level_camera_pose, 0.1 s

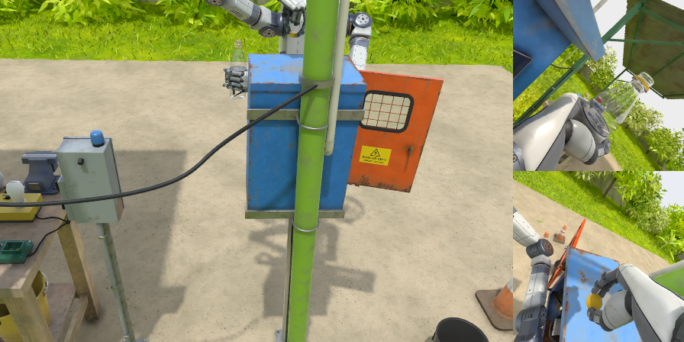R 139 419 1405, 3 100 -2, 89 -3 -45, 23, tips 15 27 124, 24 64 125, 6 66 125, -10 41 57, -22 41 51. L -82 603 1500, -85 -1 52, 52 15 84, 21, tips 16 -23 123, 22 -67 124, 5 -53 125, -12 -58 121, -27 -88 109. Camera 2029, 2 57 82, 100 -3 0
R535605601503600498589497455023t500500500i500500500m500500500r500500500l500500500 L480651625415499552552515584021t500500500i500500500m500500500r500500500l500500500

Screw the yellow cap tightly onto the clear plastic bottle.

R526605604503600499596497471008t503534487i498483494m499483492r500501499l500501499 L479652624415499552551515584007t501493499i500503500m500501500r500501500
